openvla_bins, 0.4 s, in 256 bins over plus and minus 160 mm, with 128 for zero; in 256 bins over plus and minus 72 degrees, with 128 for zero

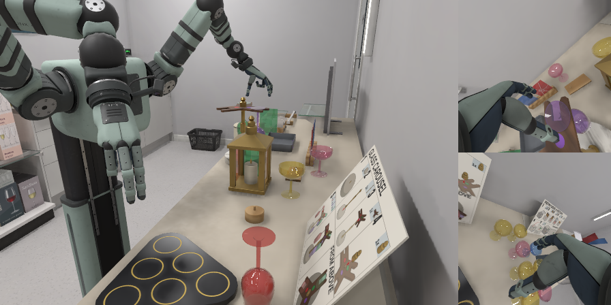R -147 42 459, 0 94 34, 40 31 -86, 81, tips 13 -10 103, 20 88 104, 5 89 105, -8 34 55. L 122 -245 1267, 2 94 34, -100 -1 7, 78, tips 12 6 104, 20 -85 105, 6 -85 105, -8 -34 55. Base. Camera 513, -1 -94 -33

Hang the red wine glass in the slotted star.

191 143 158 128 135 131 255 128 128 128 128 128 128 128 128 128 128 128 128 131 103 118 128 128 128 248 128 128 128 128 128 128 128 128 128 128 128 128 128 128 128
